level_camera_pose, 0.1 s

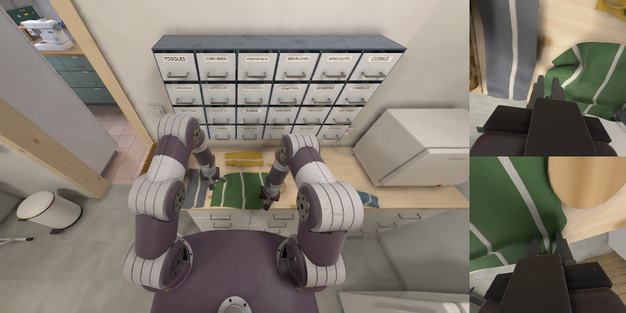R 172 816 337, 1 100 0, 98 -1 -18, 32. L -122 755 423, 0 100 9, 100 0 5, 17. Base. Head 0 52. Camera 830, 0 78 62, 100 0 0
R543704334501600500598499482032 L469689356500600509600500505017 B500500500 E500500

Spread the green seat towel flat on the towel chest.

R543705334500600499598500482032 L472690358498600508599500517017
